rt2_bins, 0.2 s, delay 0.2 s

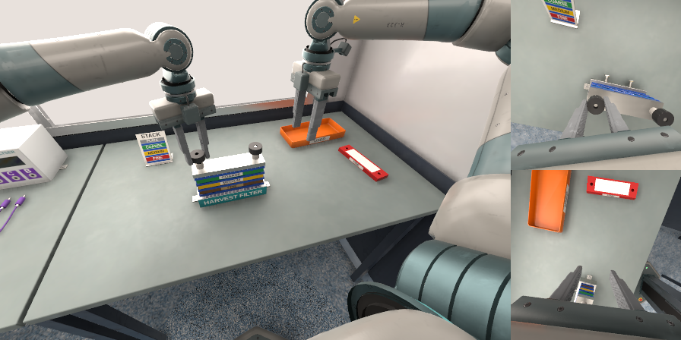R 516 -385 210, 0 0 -100, -100 6 0, 66. L 577 -83 174, 0 0 -100, 17 -98 0, 38. Base. Head -26 43. Camera 129 -39 519, 65 -32 -69, -44 -90 0

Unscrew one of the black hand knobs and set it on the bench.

0 128 128 128 128 128 128 123 128 128 128 128 128 215 197 128 128 128 128 128
